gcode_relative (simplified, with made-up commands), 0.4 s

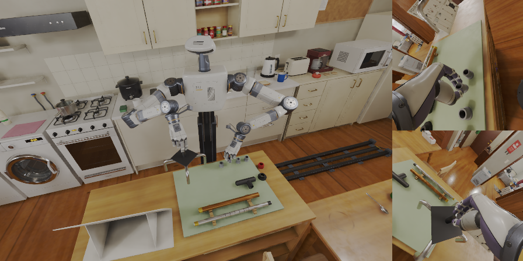R 515 -138 307, 0 0 -100, 93 37 0, 10, tips 13 37 126, 22 62 127, 3 61 127, -10 40 66, -21 39 59. L 387 132 73, 0 0 -100, -70 72 0, 13, tips 15 -34 123, 23 -63 125, 6 -61 124, -10 -41 57, -21 -40 52. Base. Camera 1212 -19 927, -80 -5 -59, -1 100 -8

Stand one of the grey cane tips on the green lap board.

T1 G91 G1 X-7.6 Y-26.0 Z6.2 A0.3 B0.1 C16.9 S0.0
T2 G91 G1 X53.3 Y-51.4 Z32.1 A0.0 B0.0 C0.0 S0.0
T2 M100 (thumb) -0.9 2.9 1.8
T2 M100 (index) 1.1 -1.0 0.2
T2 M100 (middle) 0.1 -0.2 0.2
T2 M100 (ring) 0.4 -1.7 -0.3
T2 M100 (little) -0.5 -1.1 -1.2
